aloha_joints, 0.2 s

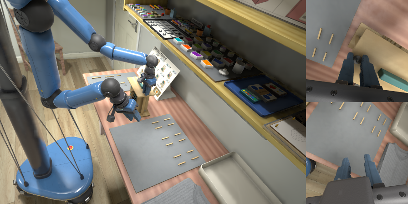R joints 36 -6 133 18 -99 -79, 420 -380 309, 53 0 -85, 65 -65 41, 31. L joints -31 44 47 0 -91 53, 593 -91 214, 0 0 -100, -37 93 0, 17. Torso joints 840. Base. Camera 173 -966 954, 37 67 -64, 92 -35 17
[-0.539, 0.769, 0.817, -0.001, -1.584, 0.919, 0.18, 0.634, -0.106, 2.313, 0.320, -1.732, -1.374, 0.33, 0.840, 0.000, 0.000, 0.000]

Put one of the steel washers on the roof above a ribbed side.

[-0.540, 0.766, 0.822, -0.001, -1.586, 0.920, 0.34, 0.634, -0.106, 2.313, 0.321, -1.732, -1.374, 0.33, 0.840, 0.000, 0.000, 0.000]
